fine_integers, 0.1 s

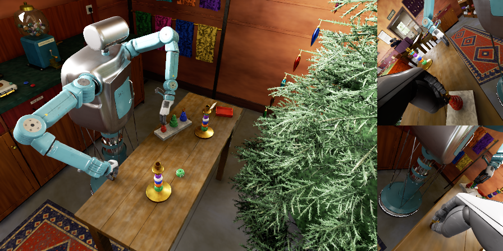R 229 -412 26, 0 0 -100, 8 100 0, 2, tips 16 37 124, 24 52 126, 7 55 124. L 383 -15 106, 1 0 -100, -6 100 0, 1, tips 17 -37 123, 23 -56 124, 6 -51 121. Base. Camera 704 -1074 1010, -12 76 -64, 98 21 6
22942,-41232,2562,1293,31388,-16,155,1585,3687,12438,2429,5218,12570,694,5466,12450,38301,-1464,10605,-998,31346,13,81,1731,-3749,12311,2260,-5573,12426,581,-5088,12078,0,0,0

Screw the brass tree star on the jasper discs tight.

22995,-41243,2562,1291,31392,-7,0,1815,4725,12121,2248,4587,12365,644,5028,12216,38450,-1817,10635,2270,31277,66,0,1668,-5445,11663,2164,-4827,12126,581,-5297,12129,-6,-8,-1
